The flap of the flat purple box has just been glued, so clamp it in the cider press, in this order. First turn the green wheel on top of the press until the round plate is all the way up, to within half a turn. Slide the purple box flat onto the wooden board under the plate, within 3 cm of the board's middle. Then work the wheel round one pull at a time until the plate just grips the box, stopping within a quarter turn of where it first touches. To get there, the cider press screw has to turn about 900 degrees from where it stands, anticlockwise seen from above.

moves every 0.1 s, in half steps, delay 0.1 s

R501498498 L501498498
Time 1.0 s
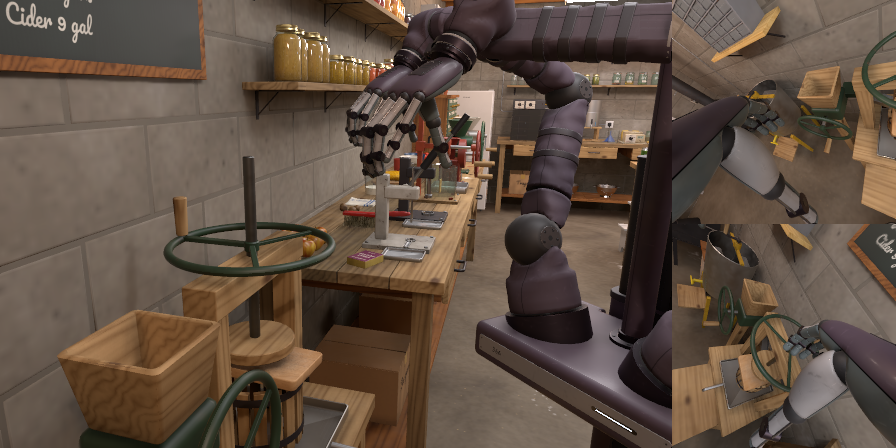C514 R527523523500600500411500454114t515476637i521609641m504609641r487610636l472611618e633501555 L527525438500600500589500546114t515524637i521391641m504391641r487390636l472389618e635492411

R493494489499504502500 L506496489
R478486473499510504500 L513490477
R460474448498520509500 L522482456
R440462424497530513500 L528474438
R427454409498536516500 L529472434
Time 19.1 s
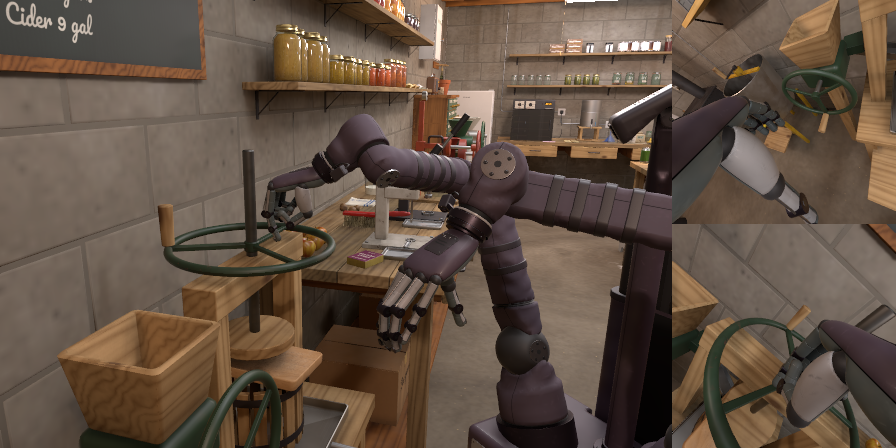C514 R471569493474597504404474514000t522546589i516543641m507535580r491532570l478531563e583557537 L533584425500600500589500546114t515524637i521391641m504391641r487390636l472389618e643555408

R499566492500502503500
R532552515500494500500
R558530536500488497500
R571512559498484496500
R577502584498480496500
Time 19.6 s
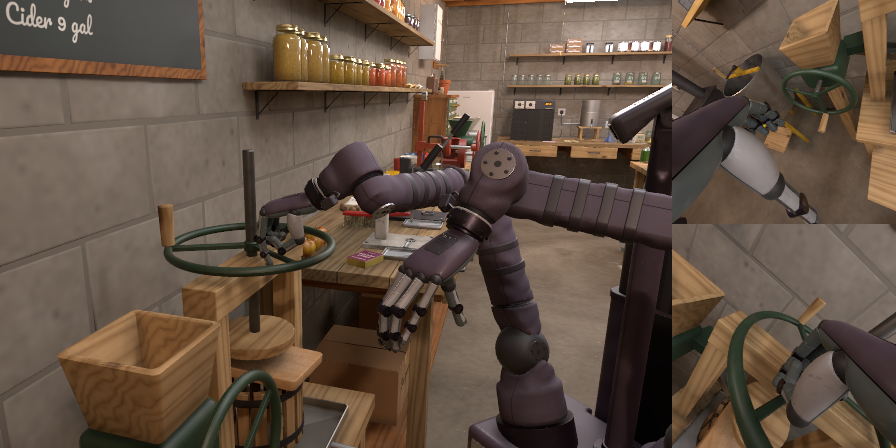C514 R470580491473596504405473515000t522546589i516543641m507535580r491532570l478531563e585557538 L533584425500600500589500546114t515524637i521391641m504391641r487390636l472389618e643555408

R570500611501478496500
R555498633500476497500i501495498
R528498642500474497500
R498498644500474500500
R468500638499474502500i500497499
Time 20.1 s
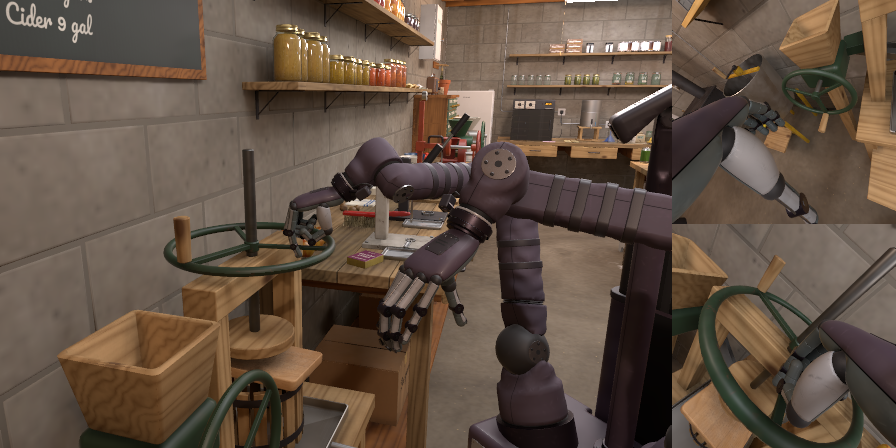C514 R482580511475597499403475499000t522546589i516543641m507535580r491532570l478531563e605557547 L533584425500600500589500546114t515524637i521391641m504391641r487390636l472389618e643555408

R441500629500474503500
R417502615499476504500
R394504595501476506500i499502501
R378504567499476507500
R367506540500474510500
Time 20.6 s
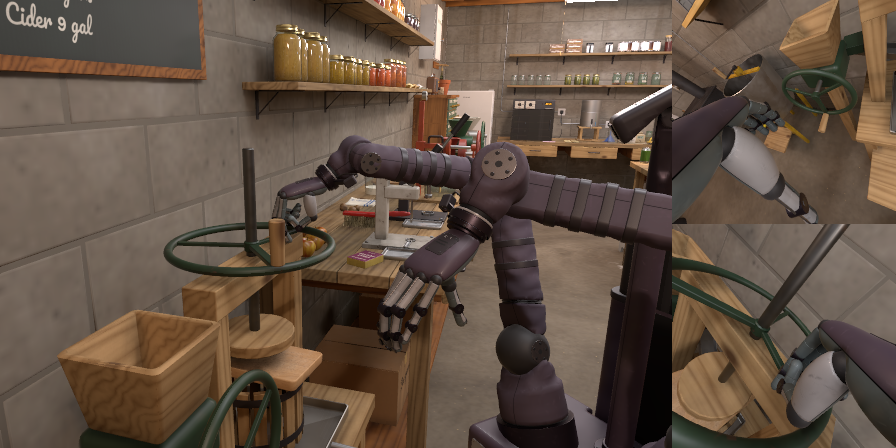C514 R470580535474596494405473481000t522546589i517537638m507535580r491532570l478531563e598558548 L533584425500600500589500546114t515524637i521391641m504391641r487390636l472389618e643555408

R372506514500476510500i498506503
R391506493500480510500
R423506485499486507500
R456506488i498508503
Ri498508503
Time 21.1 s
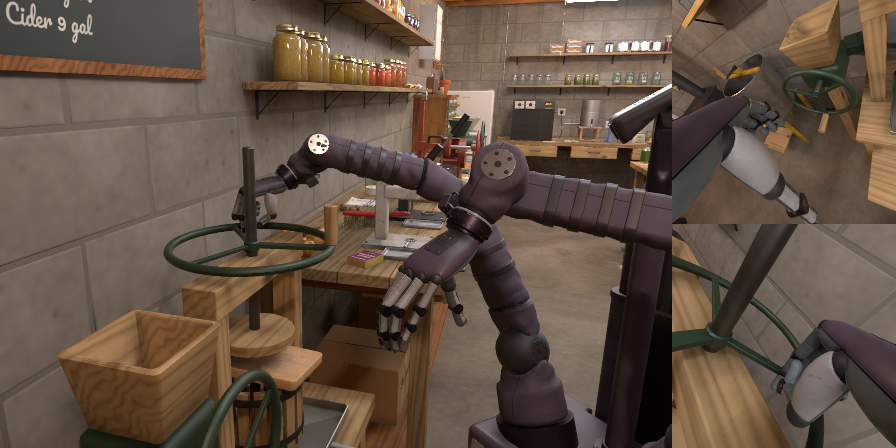C514 R447580538470595488411467468000t522546589i517536639m507535580r491532570l478531563e572562538 L533584425500600500589500546114t515524637i521391641m504391641r487390636l472389618e643555408

Ri498509503
Ri498510504
Ri497511504
R499502494i497512504
R513486503501502498500i497512504
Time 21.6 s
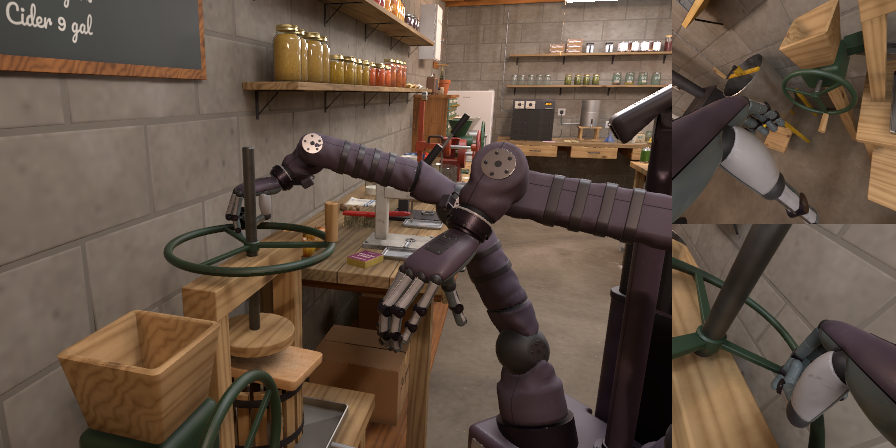C514 R445580538469594488412466467000t522546589i516539639m507535580r491532570l478531563e569562537 L533584425500600500589500546114t515524637i521391641m504391641r487390636l472389618e643555408

R529464508502506497500i497512504
R548428510502510497500
R565400508501512498500i499500500
R585394499501516496500i501496499
R602404484502518491500i501495498
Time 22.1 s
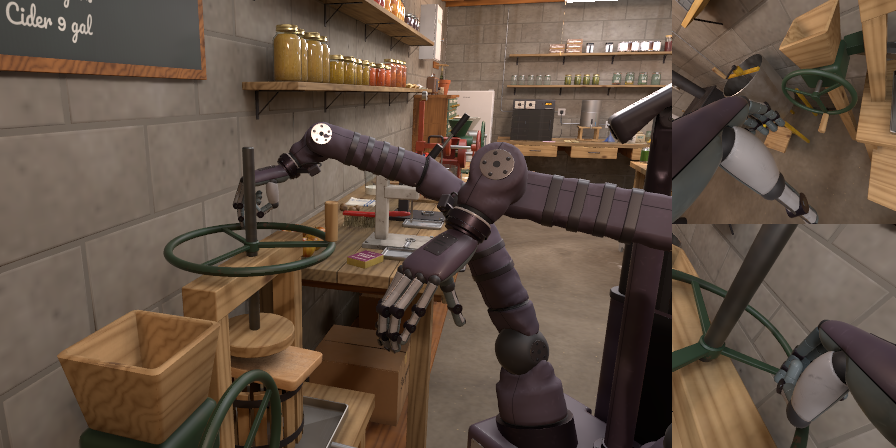C514 R451571539470595490410468470000t522546589i514550644m507535580r491532570l478531563e574561538 L533584425500600500589500546114t515524637i521391641m504391641r487390636l472389618e643555408

R608416463503522490500i501495498
R609426443503524490500i501496498
R597438419502526491500
R585452399502528494500
R563470379501528496500
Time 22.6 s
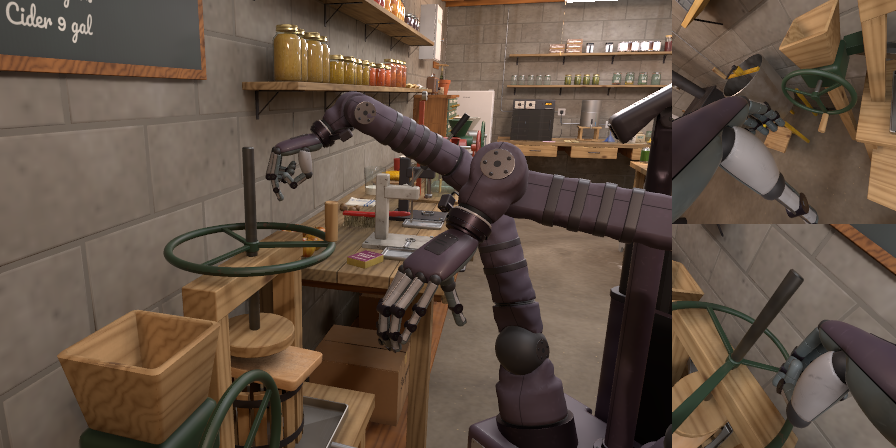C514 R472554532474597495405474484000t522546589i516543641m507535580r491532570l478531563e588558543 L533584425500600500589500546114t515524637i521391641m504391641r487390636l472389618e643555408

R538484365501530498500
R505496361500530500500
R475504363500530503500
R444516374499528504500
R420528391501528506500
